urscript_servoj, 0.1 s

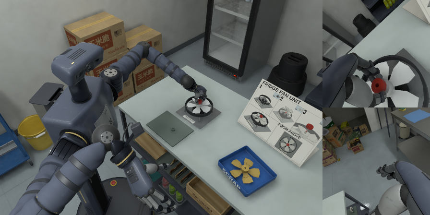R joints 149 68 -105 126 -100 96 -39, 469 -303 1320, 67 35 -66, 33 -93 -16, 96, tips 15 -12 123, 21 106 124, 4 106 125, -13 107 122, -28 104 102. L joints 84 82 -106 105 44 -65 91, 481 520 905, -1 0 -100, -63 -77 1, 23, tips 16 -27 125, 24 -64 126, 6 -65 125, -10 -40 61, -21 -40 55. Torso joints 726. Base. Camera 551 -647 1961, -19 70 -69, 97 23 -4
servoj([2.5945, 1.1927, -1.8375, 2.2065, -1.7451, 1.6841, -0.6751]) # right
rq_move(0) # right
set_thumb([0.015, -0.012, 0.123]) # right
set_index([0.021, 0.106, 0.124]) # right
set_middle([0.004, 0.106, 0.125]) # right
set_ring([-0.013, 0.107, 0.122]) # right
set_little([-0.028, 0.104, 0.102]) # right
servoj([1.4591, 1.4323, -1.8437, 1.8308, 0.7606, -1.1289, 1.5855]) # left
rq_move(193) # left
set_thumb([0.016, -0.027, 0.125]) # left
set_index([0.024, -0.064, 0.126]) # left
set_middle([0.006, -0.065, 0.125]) # left
set_ring([-0.010, -0.040, 0.061]) # left
set_little([-0.021, -0.040, 0.055]) # left
set_torso([0.726])
set_base([0.000, 0.000, 0.0000])

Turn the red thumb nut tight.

servoj([2.5949, 1.1926, -1.8374, 2.2073, -1.7452, 1.6851, -0.6741]) # right
servoj([1.4394, 1.5339, -1.8322, 1.8128, 0.8511, -0.7975, 1.1149]) # left
rq_move(232) # left
set_thumb([0.016, -0.042, 0.120]) # left
set_index([0.023, -0.057, 0.124]) # left
set_middle([0.006, -0.060, 0.122]) # left
set_ring([-0.010, -0.040, 0.058]) # left
set_little([-0.021, -0.040, 0.053]) # left
